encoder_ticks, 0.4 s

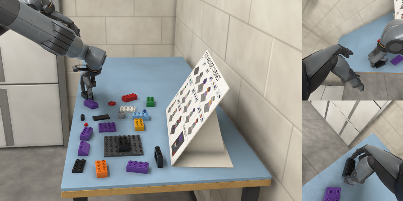R joints 53 23 -73 67 83 -37 -35, 578 37 22, 0 0 -100, 24 97 0, 41, tips 17 7 124, 27 84 125, 6 44 75, -13 40 67. L joints 17 23 -31 123 6 -95 41, 528 121 248, 0 0 -100, -100 0 0, 96, tips 17 13 122, 29 -106 123, 6 -107 125, -18 -107 121. Torso joints 794. Base. Camera -115 -1295 617, 57 72 -39, 79 -61 2
2645,2313,1213,2808,2988,1622,1655,41,17,7,124,27,84,125,6,44,75,-13,40,67,2237,2310,1701,3448,2113,972,2519,96,17,13,122,29,-106,123,6,-107,125,-18,-107,121,794,0,0,2048

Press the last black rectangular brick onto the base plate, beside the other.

2645,2313,1213,2808,2987,1622,1656,22,20,50,115,24,43,113,6,44,72,-13,40,64,2237,2310,1701,3448,2113,972,2519,96,17,13,122,29,-106,123,6,-107,125,-18,-107,121,794,0,0,2048
